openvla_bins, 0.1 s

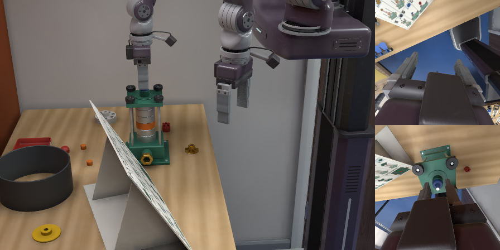R -132 -128 1661, 1 90 44, -7 -43 90, 39. L 109 -36 1311, 1 90 44, 50 -38 78, 94. Base. Camera 855, -1 -90 -44

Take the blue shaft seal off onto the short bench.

128 130 129 128 128 128 106 128 128 128 128 128 128 255 128 128 128
